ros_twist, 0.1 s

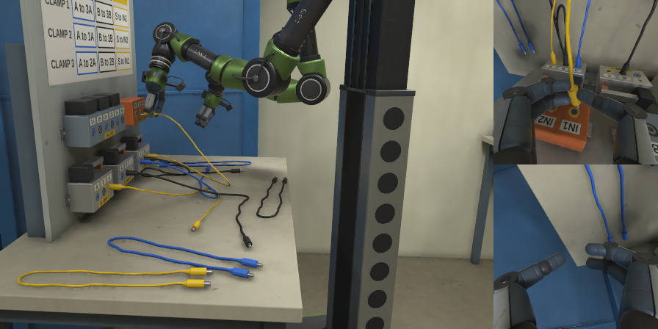R 351 -452 132, 35 -17 -92, 43 90 0, 26, tips 0 -22 129, 12 21 130, -12 21 130. L 537 -131 217, 17 -25 -95, 29 94 -20, 5, tips 0 10 127, 12 -13 131, -12 -13 131. Base. Camera 513 1214 405, -19 -95 -25, -98 20 1

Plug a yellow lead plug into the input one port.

right_twist: {linear: {x: 0.000, y: 0.000, z: 0.000}, angular: {x: 0.00, y: 0.00, z: 0.00}}
right_gripper: {position: 0.026}
right_thumb: {thumb_x: 0.000, thumb_y: 0.000, thumb_z: 0.000}
right_index: {index_x: 0.000, index_y: 0.000, index_z: 0.000}
right_middle: {middle_x: 0.000, middle_y: 0.000, middle_z: 0.000}
left_twist: {linear: {x: 0.000, y: 0.000, z: 0.000}, angular: {x: 0.00, y: 0.00, z: 0.00}}
left_gripper: {position: 0.000}
left_thumb: {thumb_x: 0.000, thumb_y: 0.000, thumb_z: 0.000}
left_index: {index_x: 0.000, index_y: 0.000, index_z: 0.000}
left_middle: {middle_x: 0.000, middle_y: 0.000, middle_z: 0.000}
cmd_vel: {linear: {x: 0.000, y: 0.000}, angular: {z: 0.00}}
